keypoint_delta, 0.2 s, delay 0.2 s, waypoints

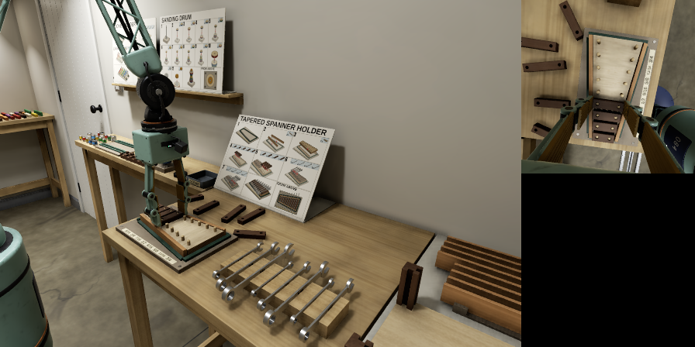R -263 419 833, 0 100 0, -65 0 -76, 75. Base. Camera 481, 0 34 94, 100 1 0

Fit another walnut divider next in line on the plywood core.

R500500500505500506494501493 B500500500
